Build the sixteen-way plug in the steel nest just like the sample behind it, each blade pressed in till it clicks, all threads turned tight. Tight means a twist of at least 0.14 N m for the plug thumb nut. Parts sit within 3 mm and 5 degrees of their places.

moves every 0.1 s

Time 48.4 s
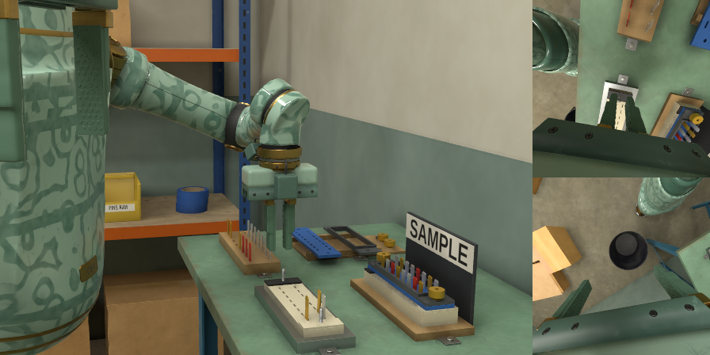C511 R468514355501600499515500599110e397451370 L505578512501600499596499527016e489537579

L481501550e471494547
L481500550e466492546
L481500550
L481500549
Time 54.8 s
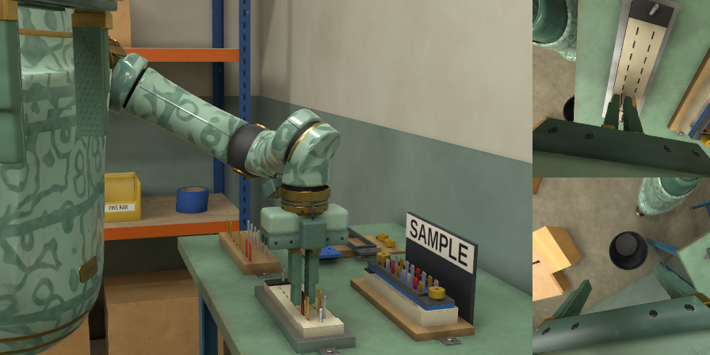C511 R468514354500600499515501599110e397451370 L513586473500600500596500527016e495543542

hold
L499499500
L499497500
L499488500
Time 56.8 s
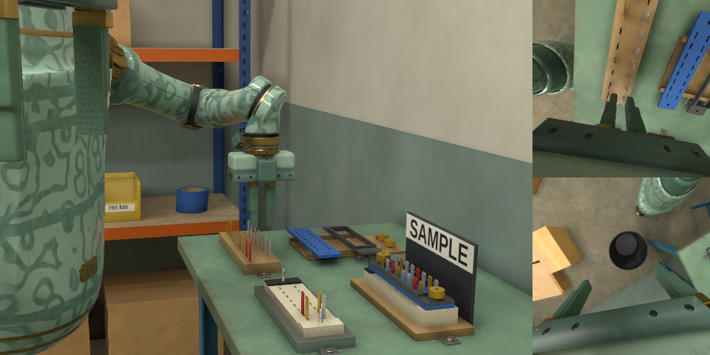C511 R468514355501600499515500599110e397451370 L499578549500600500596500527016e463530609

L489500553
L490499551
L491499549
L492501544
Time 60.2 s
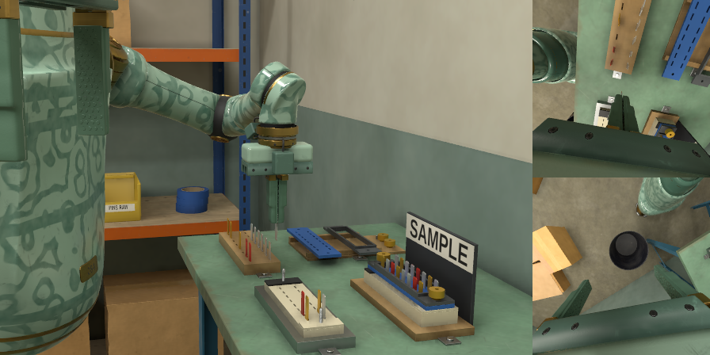C511 R468514355501600499515501599110e397451370 L506571526500600501596500527000e479534594

L512500449
L512500450e527505454
L513500450e523505453
L513500449e519503452
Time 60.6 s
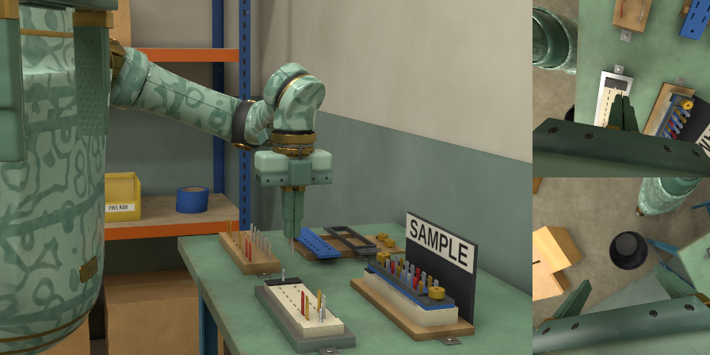C511 R468514355501600499515501599110e397451370 L512572503500600501596500527000e492535574

L512500450e515502452
L511501453e511503454
L511504457e506505457
L509512467e499512466
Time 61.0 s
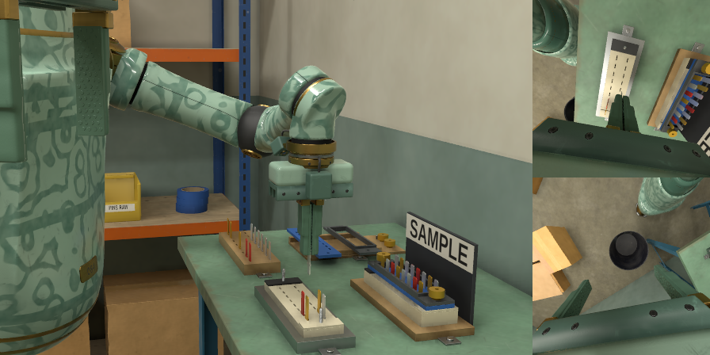C511 R468514354501600499515501599110e397451370 L517573483500600501596500527000e498536553

L506521477
L503523488
L501519497
L500511501
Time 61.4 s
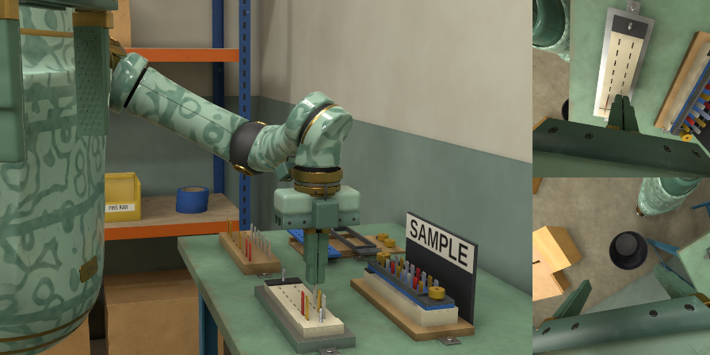C511 R468514354501600499515501599110e397451370 L518581479500600501596500527000e495542546

hold
hold
hold
L500501500
L500502500
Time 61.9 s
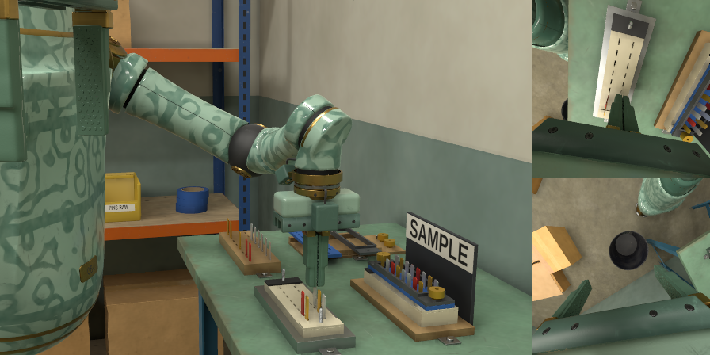C511 R468514354501600499515501599110e397451370 L518582479500600500596500527000e495543546

L499503500
L499504501
hold
hold
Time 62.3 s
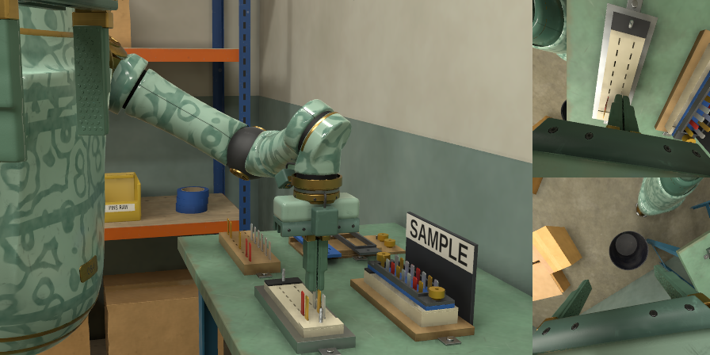C511 R468514354501600499515501599110e397451370 L518583479500600500596500527000e494544546

L500500500
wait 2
L500503500
L500508500
L499511500
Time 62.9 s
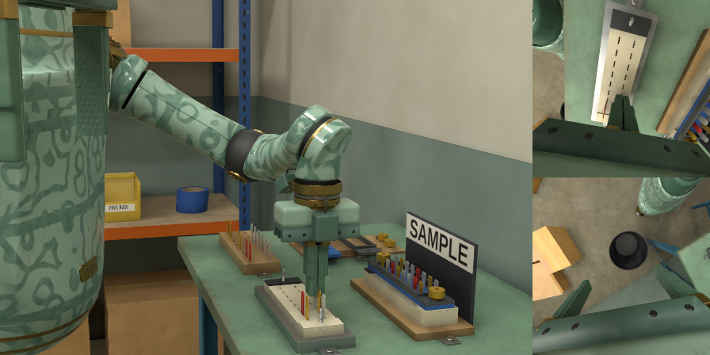C511 R468514354501600499515501599110e397451370 L518585479500600500596500527000e493546546

L500511500
L500509501
hold
L500505501
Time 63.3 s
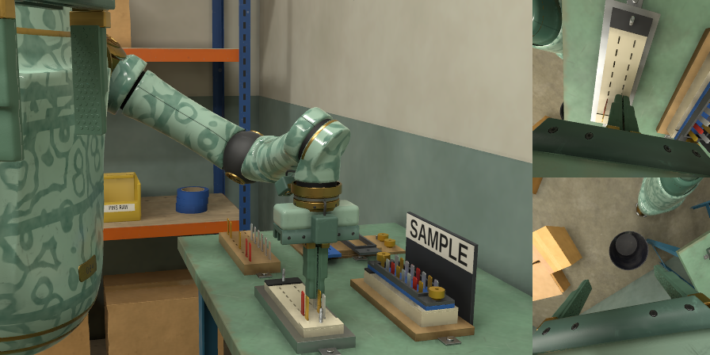C511 R467514355501600499515501599110e397451370 L518586479500600500596500527001e493546546

L500502501500500500515
L500502501500500500500
hold
L499499500
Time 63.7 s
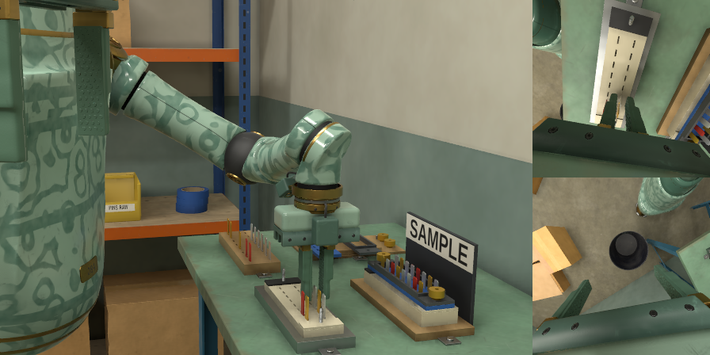C511 R468514355501600499515501599110e397451370 L518587479500600500596500527016e493547546

L499497500
L500488501e503494500
L499479503e507488503
L496479512e507487513
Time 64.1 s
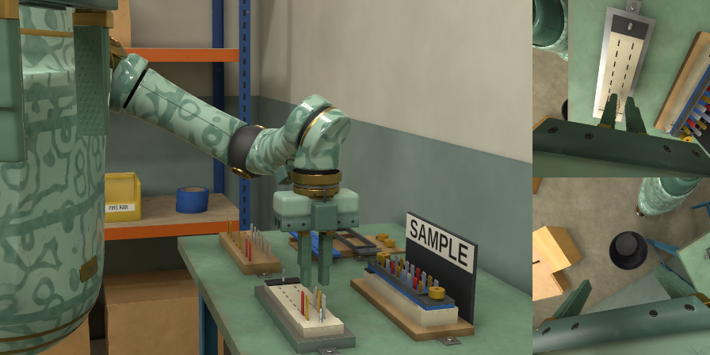C511 R468514354501600499515501599110e397451370 L517581480500600500596500527016e494544546

L493486524e504490525
L490493537e498495537
L488498547e492498546
L487499551e487499549
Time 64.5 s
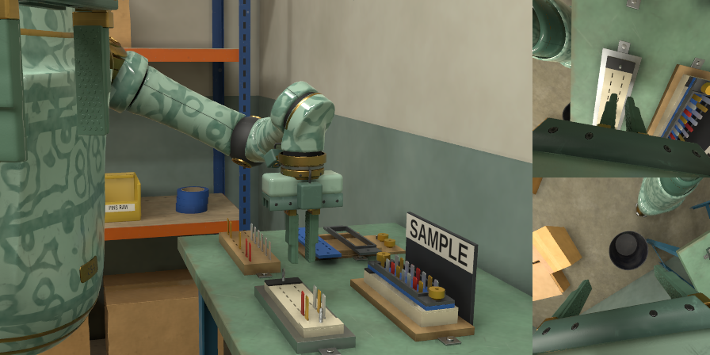C511 R468514355501600499515500599110e397451370 L514578494501600499596499527016e493541562

L486500552e482499549
L486501552501500501500e478498548
L486500553e475496548
L486500553e471495547
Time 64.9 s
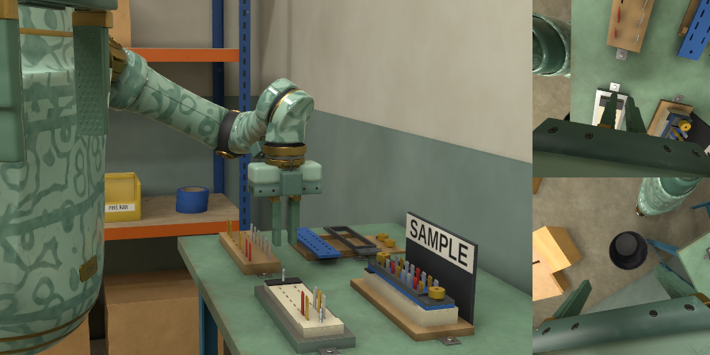C511 R468514355501600499515500599110e397451370 L508578519501600499596499527016e484541583

L486500553e468493545
L486500553e464490544
L486500553e461487542
L486500553
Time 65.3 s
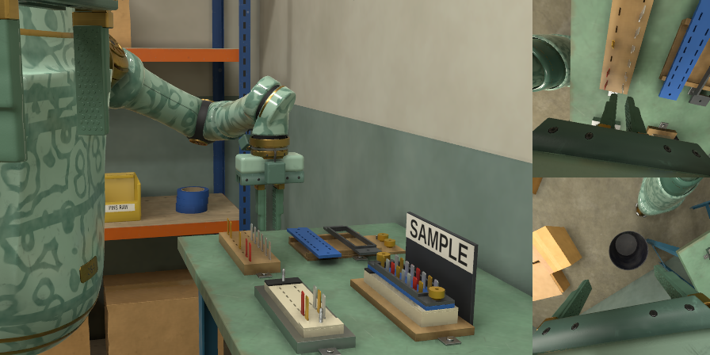C511 R468514355501600499515500599110e397451370 L502578542501600499596500527016e468537602

L487500552
L487500552
L487500550
L488501543
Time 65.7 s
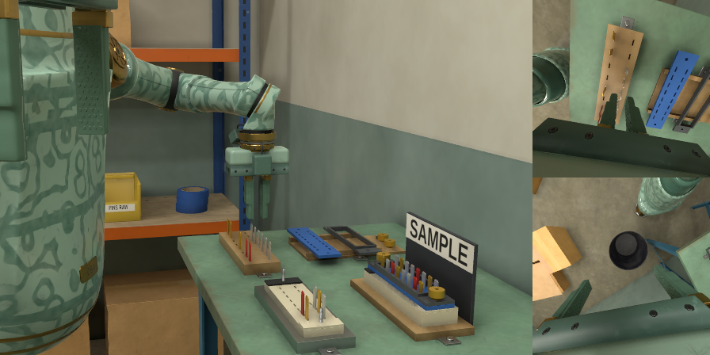C511 R468514355501600499515501599110e397451370 L496578564500600500596500527016e450521617

L491504534
L495512522
L498520511
L499520504
